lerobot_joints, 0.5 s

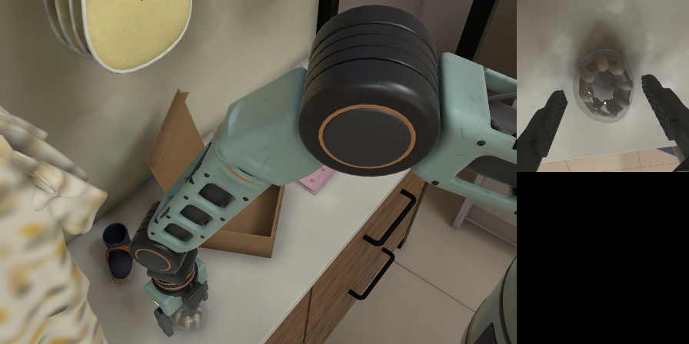R joints 19 63 -4 86 7 31 23, 590 -231 31, 0 0 -100, -77 -64 0, 73. Torso joints 74. Camera 530 159 819, -12 -65 -75, -98 19 -1
{"j1.pos": 19.4, "j2.pos": 62.7, "j3.pos": -4.4, "j4.pos": 86.2, "j5.pos": 7.5, "j6.pos": 31.5, "j7.pos": 22.8, "grip.pos": 91, "t1.pos": 73.8}

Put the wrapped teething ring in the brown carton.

{"j1.pos": 19.5, "j2.pos": 64.8, "j3.pos": -4.3, "j4.pos": 85.0, "j5.pos": 7.6, "j6.pos": 30.5, "j7.pos": 22.7, "grip.pos": 66, "t1.pos": 73.8}
